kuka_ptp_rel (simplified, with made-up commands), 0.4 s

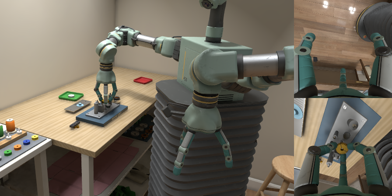R joints 98 53 -102 123 -120 100 78, 412 -244 83, 0 0 -100, -76 65 0, 29, tips 0 -25 147, 18 11 146, -17 11 147. L joints 15 112 -13 131 -100 93 -84, 280 428 175, 0 0 -100, 0 -100 0, 142, tips 0 82 147, 71 -41 147, -71 -41 147. Torso joints 302. Base. Camera 599 954 555, -29 -89 -35, -96 29 6

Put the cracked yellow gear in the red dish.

R: PTP_REL {A1 4.27, A2 6.17, A3 0.24, A4 3.39, A5 1.61, A6 3.69, A7 -4.62}
R: GRIP(13.7)
L: PTP_REL {A1 0.02, A2 0.02, A3 0.05, A4 0.07, A5 0.01, A6 0.02, A7 0.07}
